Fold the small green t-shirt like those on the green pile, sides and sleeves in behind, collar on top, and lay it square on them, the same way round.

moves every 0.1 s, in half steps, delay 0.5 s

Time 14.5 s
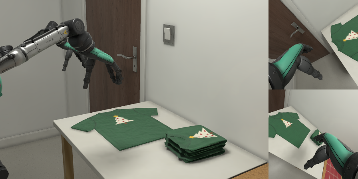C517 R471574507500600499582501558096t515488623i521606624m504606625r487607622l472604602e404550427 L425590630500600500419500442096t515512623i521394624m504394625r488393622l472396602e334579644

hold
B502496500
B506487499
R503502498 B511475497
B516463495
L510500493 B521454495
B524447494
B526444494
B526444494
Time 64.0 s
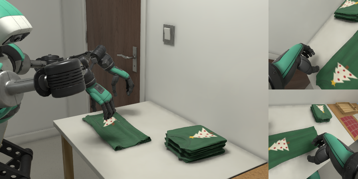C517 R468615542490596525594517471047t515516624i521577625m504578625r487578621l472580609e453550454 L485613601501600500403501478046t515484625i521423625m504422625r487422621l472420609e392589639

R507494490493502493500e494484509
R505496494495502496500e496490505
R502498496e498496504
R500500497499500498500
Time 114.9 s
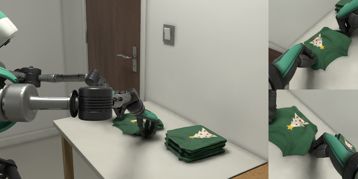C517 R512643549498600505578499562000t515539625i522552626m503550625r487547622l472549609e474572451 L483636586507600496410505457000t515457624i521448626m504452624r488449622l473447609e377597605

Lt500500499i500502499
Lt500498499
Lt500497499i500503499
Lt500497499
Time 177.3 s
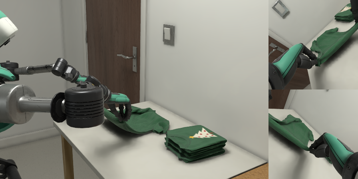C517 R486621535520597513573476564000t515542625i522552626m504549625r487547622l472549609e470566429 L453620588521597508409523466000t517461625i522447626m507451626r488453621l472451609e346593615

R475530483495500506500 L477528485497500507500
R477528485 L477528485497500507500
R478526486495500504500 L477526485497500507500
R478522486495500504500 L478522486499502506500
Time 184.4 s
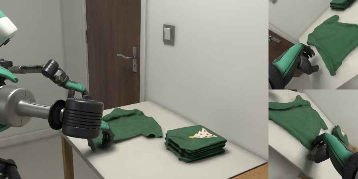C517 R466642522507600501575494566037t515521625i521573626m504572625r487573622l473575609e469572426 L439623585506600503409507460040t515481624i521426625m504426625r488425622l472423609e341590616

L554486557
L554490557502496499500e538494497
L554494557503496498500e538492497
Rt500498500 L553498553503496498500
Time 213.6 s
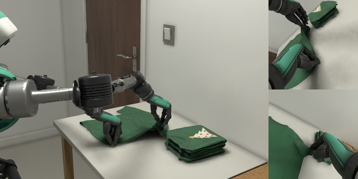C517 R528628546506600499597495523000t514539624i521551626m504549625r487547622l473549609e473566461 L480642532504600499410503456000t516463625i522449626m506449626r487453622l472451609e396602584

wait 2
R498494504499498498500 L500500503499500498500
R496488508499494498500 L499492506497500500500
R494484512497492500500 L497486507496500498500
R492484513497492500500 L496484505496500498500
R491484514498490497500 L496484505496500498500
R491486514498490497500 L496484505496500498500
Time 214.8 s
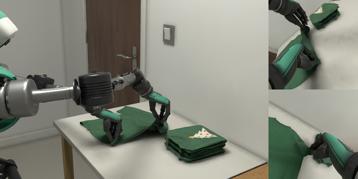C517 R526624549508600497595493531000t514539624i521551626m504549625r487547622l473549609e473565462 L480638534506600495410503456000t516463625i522449626m506448626r487453622l472451609e395601586

R486488525500486497500 L493488510495500496500
R484490526500486497500 L493488510493500497500
R483492527500486497500 L492488513493500497500
R481492528499484496500 L492490516493500497500
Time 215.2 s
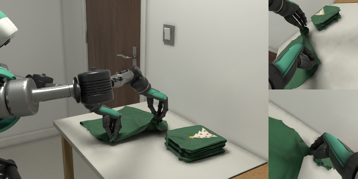C517 R524622554510599496592492539000t514539624i521551626m504549625r487547622l473549609e472563464 L479635536508599491410503456000t516463625i522449626m506448626r487453622l472451609e393601588

R481492528498484497500 L490492517493500497500e481496518
R483496527498486497500 L491494514493500497500
R484500526499486496500 L492496513495500496500
R483504525499486496500 L492502513496500498500
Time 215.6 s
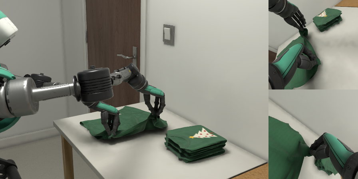C517 R521620559512599497588490547000t514539624i521551626m504549625r487547622l473549609e472563466 L477633537510599487411503456000t516463625i522449626m506448626r487453622l472451609e390602592

R483506525498486497500 L492502513496500498500
R484510526498484497500 L491502514494500499500
R484512526498484497500e496500518 L492502513493500497500
R485512523498486497500 L492502513
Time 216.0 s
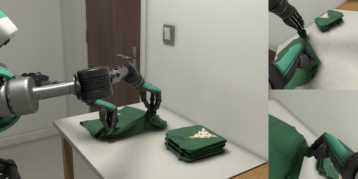C517 R518619565515599498582489557000t514539624i521551626m504549625r487547622l473549609e471563469 L476632541512598483411503455000t516463625i522449626m506448626r487453622l472451609e386602595

R485512523499488498500 L493504510496500498500
R485514521499488498500t505533483 L493504510
R487514519500488497500 L494504509497500500500
R488514518500488497500 L494504509499500498500
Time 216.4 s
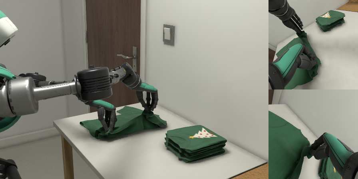C517 R515622570518598497574488566000t514539624i521550626m504549625r487547622l473549609e471564472 L474632543514597479411503455000t516463625i522449626m506448626r487453622l472451609e382603598

R489516515500490497500 L494506509498500497500
R489516515500492497500 L494508509
R491518514500492497500 L496508508497500500500
R492518513500492500500 L495510506
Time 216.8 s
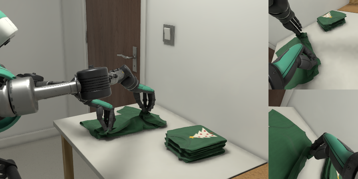C517 R512624575520598498568487572000t514539624i521550626m504549625r487547622l473549609e470565475 L473633546515596477411503455000t516463625i522449626m506448626r487453622l472451609e379604600

R492520513500492500500 L496510505497500500500
R491518511502494499500 L496510505
R496512505
R498504501500498500500
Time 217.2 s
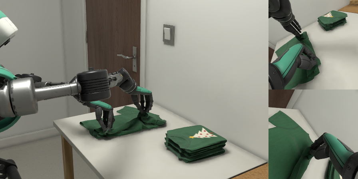C517 R510628578522598500563486577000t514539624i521550626m504549625r487547622l473549609e469567477 L472635547516596475411503455000t516463625i522449626m506448626r487453622l472451609e376605601

hold
hold
hold
R509486491500510500500 L504492495506500501500
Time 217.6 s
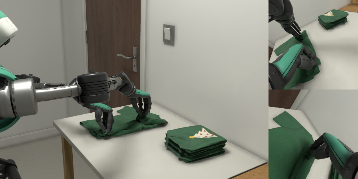C517 R508632581522597501559486579000t514539624i521550626m504549625r487547622l473549609e469570478 L471637549516595474411503455000t516463625i522449626m506448626r487453622l472451609e374606602

R517476483500518500500 L506486488511500505500
R518472480500520500500e500480497 L509482486513500508500
R516476481500520500500e499480498 L508484487512500506500
R515480487500518500500 L507486490511500505500
R512484489500518500500 L506488491511500505500
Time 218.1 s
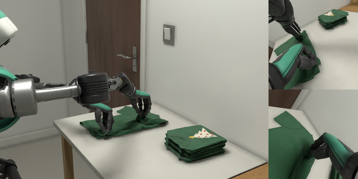C517 R509631580522598500561486578000t514539624i521550626m504549625r487547622l473549609e469569478 L471637548516596475411503455000t516463625i522449626m506448626r487453622l472451609e375605601

R510488493500516500500 L504492495511500505500
R506492495499512498500 L502496496508500504500
R504498499499510498500 L502498496507500503500e512488496
R501502502499510498500 L502498499507500503500
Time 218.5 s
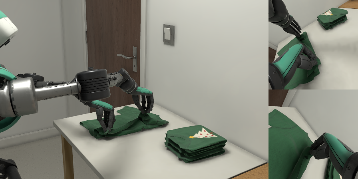C517 R512627576522598498571486569000t514539624i521551626m504549625r487547622l473549609e469566478 L473634546512598483411503455000t516463625i522449626m506448626r487453622l472451609e382603598

R502504503499510498500 L500500500505500504500
R502508503497508500500 L500500500504500502500
R499512506497508500500 L500500500504500502500
R499514506499508498500 L500502500504500502500
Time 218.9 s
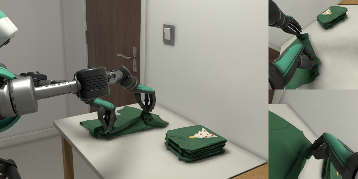C517 R514625575522597495578486561000t514539624i521551626m504549625r487547622l473549609e468565480 L474632545509599490411503455000t516463625i522449626m506448626r487453622l472451609e385600597

R496518508499506498500 L500506500504500502500
R496518508 L498506501
R496512505499502498500i498479490 L498504501
R500504503499500498500
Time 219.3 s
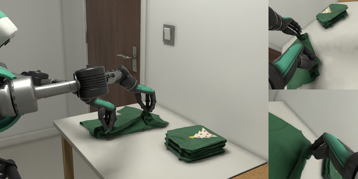C517 R515626576522597492582486556000t514539624i521551626m504549625r487547622l473549609e467566483 L474633545507600494411503455000t516463625i522449626m506448626r487453622l472451609e387599596

hold
hold
hold
R504484485502502503500 L501494494
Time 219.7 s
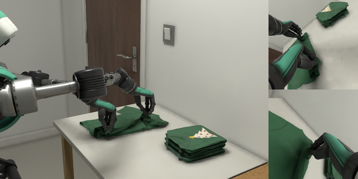C517 R514630577522597491583486554000t514539624i521551626m504549625r487547622l473549609e465568486 L474634546506600495411503455000t516463625i522449626m506448626r487453622l472451609e387599595

R509470471504504505500 L503490488500502500500
R513466466504504505500 L505488484
R513472466504504505500 L507492485
R514474468504506505500e511482467 L505494486500502500500
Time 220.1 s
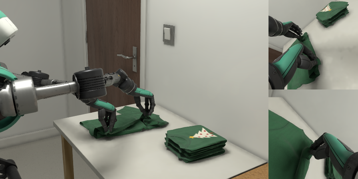C517 R514630577523597490583486554000t515539624i521550626m504549625r487547622l473549609e465569486 L474634546506600495411503455000t516463625i522449626m506448626r487453622l472451609e387599595

R512478469504506505500e509482469 L505496486
R512484469504506505500e509488471 L505496486
R512490469504506505500 L505498484
R514496468504506505500 L505500484
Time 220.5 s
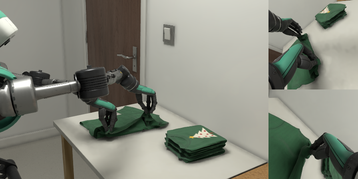C517 R516624571519598492585487551000t515539624i521550626m504549625r487547622l473549609e468565479 L475632543506600495410503456000t516463625i522449626m506448626r487453622l472451609e389599594

R514500468504508505500 L505504484
R514504468502510506500 L507508483
R515504469501510504500 L506510481
R515506469502510503500 L507512483503500500500
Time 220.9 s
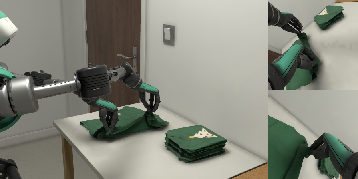C517 R519621564516599494588489547000t515539624i521550626m504549625r487547622l473549609e470563473 L476631540506600495410503457000t516463625i522449626m506448626r487453622l472451609e391599592

R513506471502510503500 L507514483
R513508471502510503500 L505514484
R511508475502510503500 L504514485
R511508477501508502500e502498489 L503512488501500502500
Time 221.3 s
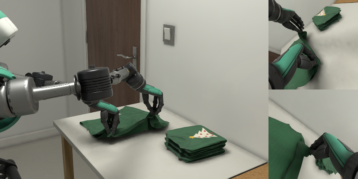C517 R522621557512599495591491540000t515539624i521550626m504549625r487547622l473549609e472563467 L478633536506600496410503457000t516463625i522449626m506448626r487453622l472451609e394599589

R510508480500508503500t505533483e500498490 L505512489
R509510481500506503500e501500492 L505512489
R509514481501506502500 L503514490
R508514484501506502500 L503514490503500500500e507498493
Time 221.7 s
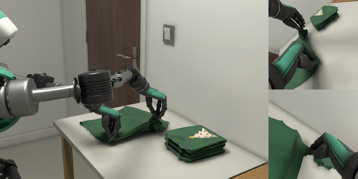C517 R525623552509600497594492534000t515539624i521551626m504549625r487547622l473549609e473564463 L479636533505600497410503457000t516463625i522449626m506448626r487453622l472451609e395601586

R507514485501506502500 L501514492e506496491
R503510490 L501508494
hold
hold
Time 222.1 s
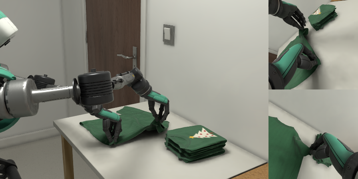C517 R527625547508600497596494529000t515540624i521551626m504549625r487547622l473549609e473564461 L480639531505600497410503457000t516463625i522449626m506448626r487453622l472451609e397602584

hold
hold
hold
R500496500
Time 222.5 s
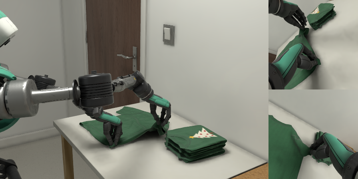C517 R527628545507600497596494526000t515540624i521551626m504549625r487547622l473549609e473565460 L480641530504600498410503457000t516463625i522449626m506448626r487453622l472451609e397601582

hold
hold
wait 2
L499500498t503467484i497518492m499508495r500498500l500498500
L496500498t501484493i499501499m498498498r499490501l499492501
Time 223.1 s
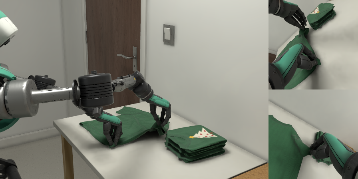C517 R528627545507600497596494526000t515540624i521551626m504549625r487547622l473549609e473565460 L480641530504600498410503457000t516463625i522449626m506448626r487453622l472451609e397601582

L495500496t500505499i499489500m498489500r499485500l499482501
L496500498t499513500i499484499m499489499r500484500l500481500
L496500498t500518501i499486498m500486499r501490499l501486499
L495500496t499511501m500492500r501492500
L495500496t500503500i500497500
L496500498
L494500499
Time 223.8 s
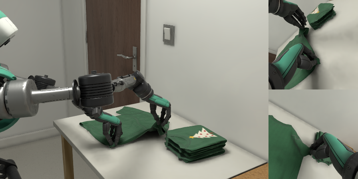C517 R528627546507600497596494526000t515540624i521551626m504549625r487547622l473549609e473565460 L479641529504600498410503457004t516461623i521443626m504441625r487442622l471439610e397601582

hold
L497494500500508500500
L499486498500514500500
L497480500502520499500
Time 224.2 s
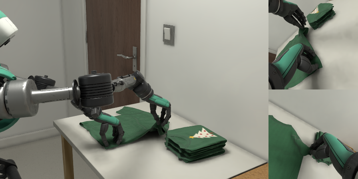C517 R528627546507600497596494526000t515540624i521551626m504549625r487547622l473549609e473565460 L479641529504600498410503457029t515475624i521431625m504431625r488432622l472429609e397602582

L498478501503524500500
L498476501501526502500
L496476501500528500500
L494478502502532499500
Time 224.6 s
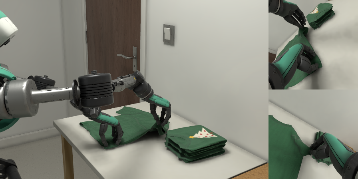C517 R528627545507600497596494526000t515540624i521551626m504549625r487547622l473549609e473565460 L478641529504600498408503461028t515475624i521431625m504431625r488432622l472429609e396601584

L494480502502534499500
L492482503500534500500e486482525
L491484504500532500500
L491486504500532500500
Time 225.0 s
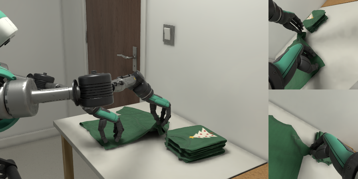C517 R528627546507600497596494526000t515540624i521551626m504549625r487547622l473549609e473565460 L478636528504600499403503478028t515475624i521431625m504431625r488432622l472429609e395599588

R500500500 L491488504502530499500
L491492504503526500500
L490496503501524502500
L490498503500522500500
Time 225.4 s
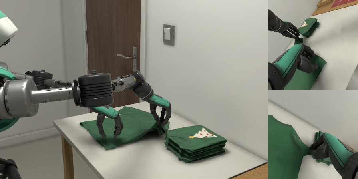C517 R528627546507600497596494526000t515540624i521551626m504549625r487547622l473549609e473565460 L476632529504600499400504502028t515475624i521431625m504431625r488432622l472429609e392596593

L492498503500518500500
L496498501
L498498501
L500500500500500500500
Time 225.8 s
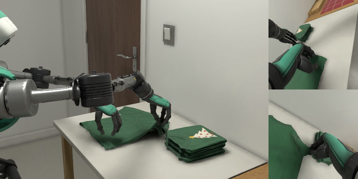C517 R528627546507600497596494526000t515540624i521551626m504549625r487547622l473549609e473565460 L474630530503600499403503524028t515475624i521431625m504431625r488432622l472429609e389594596

L500500500
L500500500500502500500
L499500498500506500500
L499504498500512500500
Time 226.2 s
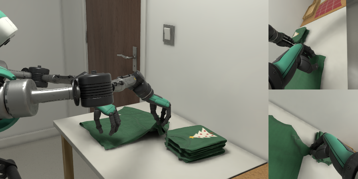C517 R528627546507600497596494526000t515540624i521551626m504549625r487547622l473549609e473565460 L473630530503600499406503534028t515475624i521431625m504431625r488432622l472429609e388594597

L499508496500520500500
L499510496500524500500
L499512496500526500500
L498516497500528500500
L498518497500530500500
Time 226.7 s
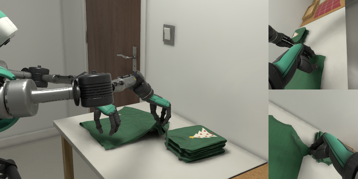C517 R528627546507600497596494526000t515540624i521551626m504549625r487547622l473549609e473565460 L473630530503600499407503537028t515475624i521431625m504431625r488432622l472429609e388594597

L499520498500528500500
L500520497500526500500
L499522498501524502500
L500520500501522502500
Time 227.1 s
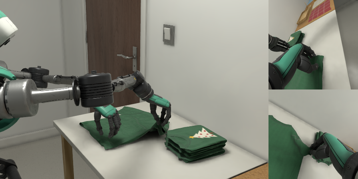C517 R528627546507600497596494526000t515540624i521551626m504549625r487547622l473549609e473565460 L473633529503600499415503553028t515475624i521431625m504431625r488432622l472429609e387595597

L500516500500518500500
L500512500
L500512500
L499512498
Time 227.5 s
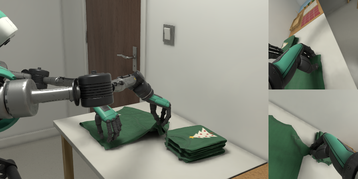C517 R528627546507600497596494526000t515540624i521551626m504549625r487547622l473549609e473565460 L473638529502600499429502571028t515475624i521431625m504431625r488432622l472429609e388597596

L499510498
hold
hold
hold
